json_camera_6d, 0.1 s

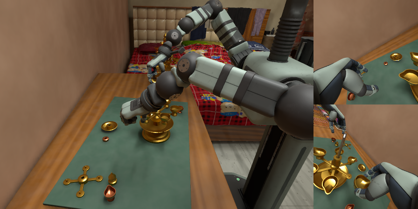R -3 -104 854, 6 96 27, -95 14 -28, 21, tips 13 15 104, 13 61 105, 5 37 53, -9 36 47. L -74 51 622, -5 60 80, 100 -2 7, 28, tips 13 -11 105, 12 -68 106, 6 -37 62, -8 -33 55. Base. Camera 547, 2 -87 -50
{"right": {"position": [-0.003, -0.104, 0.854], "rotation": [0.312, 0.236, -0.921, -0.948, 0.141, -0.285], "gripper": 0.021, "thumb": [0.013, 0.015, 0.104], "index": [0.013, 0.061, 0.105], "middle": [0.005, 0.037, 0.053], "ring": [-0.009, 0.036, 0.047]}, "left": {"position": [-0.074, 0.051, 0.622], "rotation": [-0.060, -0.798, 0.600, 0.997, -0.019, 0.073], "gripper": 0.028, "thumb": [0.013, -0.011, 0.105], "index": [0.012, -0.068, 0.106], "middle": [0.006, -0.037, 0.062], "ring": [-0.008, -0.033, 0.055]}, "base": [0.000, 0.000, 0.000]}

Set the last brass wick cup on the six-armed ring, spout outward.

{"right": {"position": [-0.013, -0.097, 0.839], "rotation": [0.156, 0.252, -0.955, -0.988, 0.061, -0.145], "gripper": 0.006, "thumb": [0.013, 0.025, 0.102], "index": [0.014, 0.051, 0.104], "middle": [0.005, 0.037, 0.053], "ring": [-0.009, 0.036, 0.047]}, "left": {"position": [-0.113, 0.087, 0.604], "rotation": [-0.181, -0.814, 0.552, 0.977, -0.085, 0.195], "gripper": 0.029, "thumb": [0.013, -0.011, 0.105], "index": [0.013, -0.068, 0.106], "middle": [0.006, -0.037, 0.062], "ring": [-0.008, -0.033, 0.055]}, "base": [0.000, 0.000, 0.000]}
